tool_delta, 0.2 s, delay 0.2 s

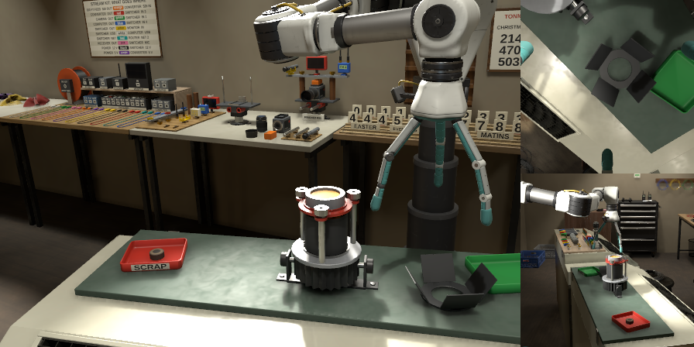R 273 318 761, 0 100 1, 100 0 9, 175, tips 0 -96 199, 84 48 199, -84 48 199. Base. Camera 1364, -2 32 95, 100 5 0

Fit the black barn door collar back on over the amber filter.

R495510602500499509500t500500500i500499500m501500500 B500500500
